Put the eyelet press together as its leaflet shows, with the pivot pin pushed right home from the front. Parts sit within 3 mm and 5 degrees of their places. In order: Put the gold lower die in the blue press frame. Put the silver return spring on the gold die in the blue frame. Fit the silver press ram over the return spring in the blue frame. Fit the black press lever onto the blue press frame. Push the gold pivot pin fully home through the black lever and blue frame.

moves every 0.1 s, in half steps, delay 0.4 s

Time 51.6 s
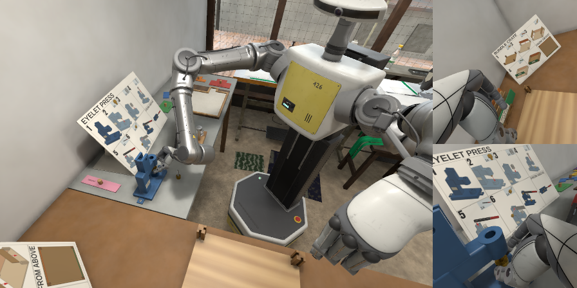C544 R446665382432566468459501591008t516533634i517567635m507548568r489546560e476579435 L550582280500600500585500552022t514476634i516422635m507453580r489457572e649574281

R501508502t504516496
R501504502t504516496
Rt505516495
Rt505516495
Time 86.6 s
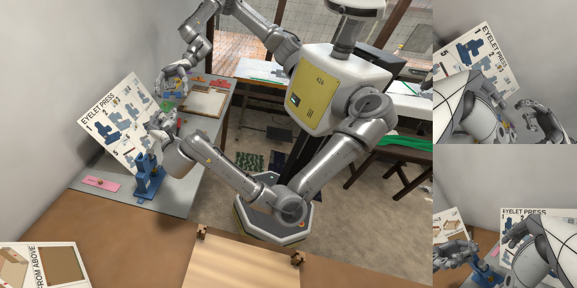C544 R463603423504567426400500494074t511505634i525596636m507594635r489543572e515538537 L462604396516483597592467479022t514476634i516422635m507453580r489457572e561636328

R500554534517500500500t502509500i500489500m500493500
R500556534517502500500t502509500i500494500m500495500
R500556534518502502500t500499500i500499500m500498500
R500556534518500502500t500503499i500497499m500495499r500501499
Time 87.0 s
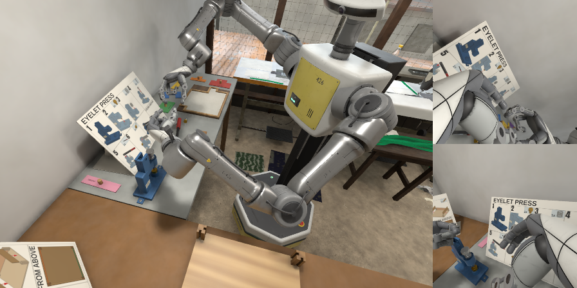C544 R462615430504575434400500494048t513517634i525582636m507581636r489543572e514540538 L462604397516483597592467479022t514476634i516422635m507453580r489457572e561636328

R500554534517500500500t500501500i500498500m500498500r500501500
R500554534517500500500t501504500
R500556534518500502500e486512486
R499556532518500502500t500504499i500497499m500498499r500500499
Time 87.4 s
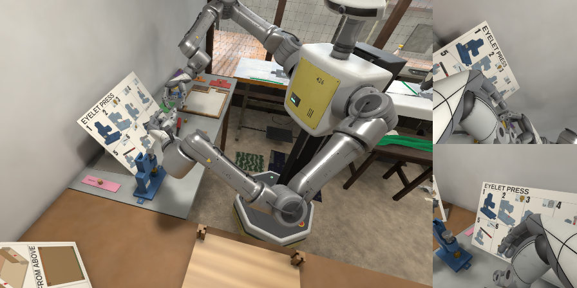C544 R461627438503583444400500495030t515527634i525573636m507573636r489543572e513543538 L462604396516483597592467479022t514476634i516422635m507453580r489457572e561636328

R500556530515500501500t500500501i500501500m500501500r500499500
R499556528515502501500t500500501i500501500m500501500
R499556522511502502500
R501552515509500501500
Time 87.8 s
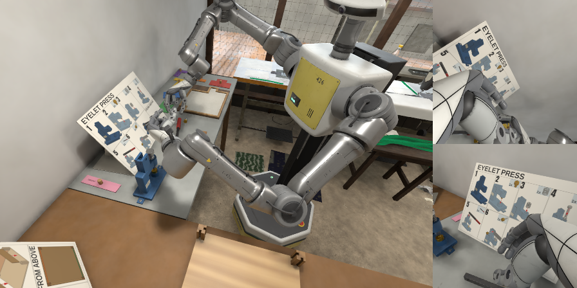C544 R460640446502589455400500495026t515529634i525571636m507571635r489544571e511546537 L462604397516483597592467479022t514476634i516422635m507453580r489457572e561636328

R503544508
R503536503
R502526499
R502516499
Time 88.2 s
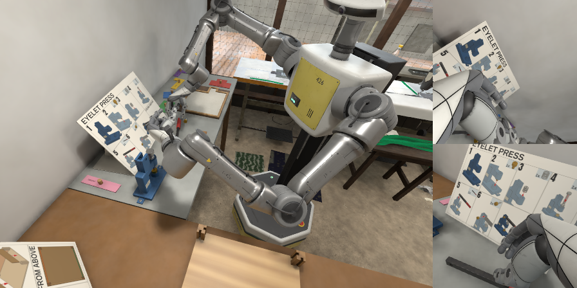C544 R460654453502593464400500495026t515530635i525571635m507571635r489543571e508553535 L462604396516483597592467479022t514476634i516422635m507453580r489457572e561636328

hold
hold
hold
R504498499
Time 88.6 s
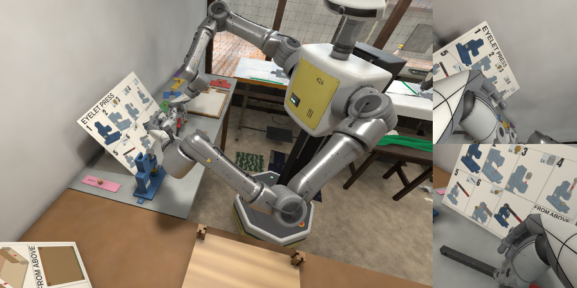C544 R459661454502594466400500495025t515530635i525571635m507571635r489543571e506557535 L462604397516483597592467479022t514476634i516422635m507453580r489457572e561636328

hold
R504502499
R502514499e491508486
R501530497
R501542497
R501546497
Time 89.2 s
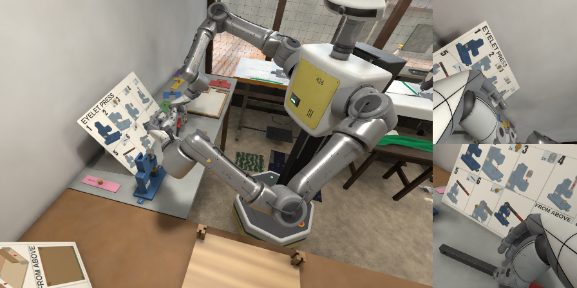C544 R460662454502594466400500495025t515530635i525571635m507571635r489543571e506558535 L462604396516483597592467479022t514476634i516422635m507453580r489457572e561636328

R500538500
R502526499
R504512499
hold
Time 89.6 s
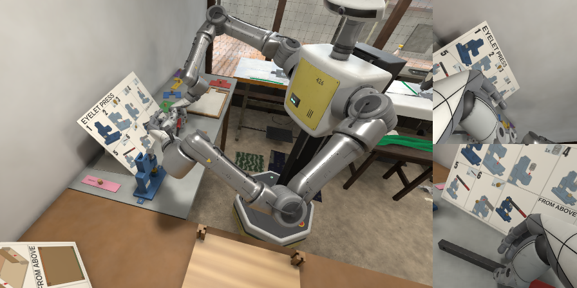C544 R459668453502594466400500495025t515530635i525571635m507571635r489543571e504561533 L462604396516483597592467479022t514476634i516422635m507453580r489457572e561636328

R502498499
hold
Rt501504500i500498500m500498500
Rt501506500i500495500m500495500
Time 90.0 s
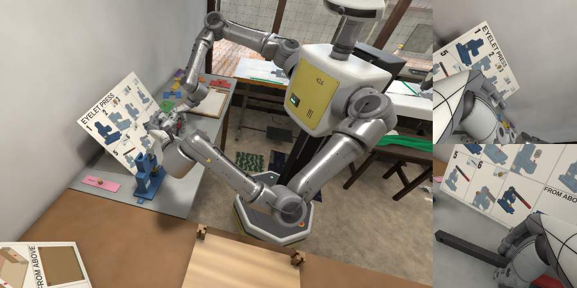C544 R459674453502594466400500495025t515530635i525571635m507571635r489543571e503567532 L462604397516483597592467479022t514476634i516422635m507453580r489457572e561636328

Rt501506500i500495500
Rt501506500i500495500m500495500
Rt501505500i500495500m500495500
Rt501505500i500495500m500495500
Rt500500499i500494500m500495500
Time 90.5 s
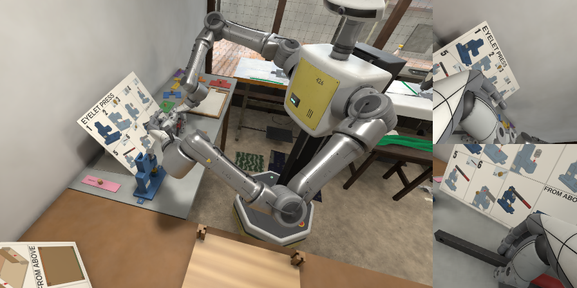C544 R459674453502594466400500495020t516533635i525569636m507569635r489543571e503567532 L462604396516483597592467479022t514476634i516422635m507453580r489457572e561636328

Rt501508497i499496498m500497498r500500499
Rt502518494i498493497m499493496r500500497
Rt503528489i498490495m499490494
Rt503527489i498489496r500500497
